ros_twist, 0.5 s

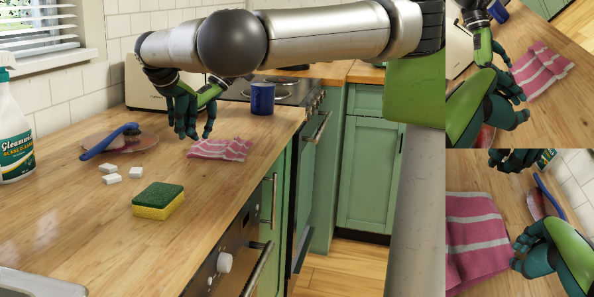R 566 122 19, 2 4 -100, 45 89 4, 14, tips 15 32 124, 21 61 126, 4 61 126, -12 62 122, -28 63 109. L 497 274 77, -1 0 -100, -22 98 0, 13, tips 15 -33 124, 21 -60 125, 4 -61 125, -13 -61 122, -27 -63 110. Camera -150 1097 391, 52 -79 -32, -83 -55 1

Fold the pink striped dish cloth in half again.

right_twist: {linear: {x: 0.001, y: 0.001, z: -0.010}, angular: {x: 0.00, y: 0.00, z: 0.00}}
right_gripper: {position: 0.013}
right_thumb: {thumb_x: 0.000, thumb_y: 0.000, thumb_z: 0.000}
right_index: {index_x: 0.000, index_y: 0.000, index_z: 0.000}
right_middle: {middle_x: 0.000, middle_y: 0.000, middle_z: 0.000}
right_ring: {ring_x: 0.000, ring_y: 0.000, ring_z: 0.000}
right_little: {little_x: 0.000, little_y: 0.000, little_z: 0.000}
left_twist: {linear: {x: 0.000, y: 0.000, z: 0.000}, angular: {x: 0.00, y: 0.00, z: 0.00}}
left_gripper: {position: 0.013}
left_thumb: {thumb_x: 0.000, thumb_y: 0.000, thumb_z: 0.000}
left_index: {index_x: 0.000, index_y: 0.000, index_z: 0.000}
left_middle: {middle_x: 0.000, middle_y: 0.000, middle_z: 0.000}
left_ring: {ring_x: 0.000, ring_y: 0.000, ring_z: 0.000}
left_little: {little_x: 0.000, little_y: 0.000, little_z: 0.000}
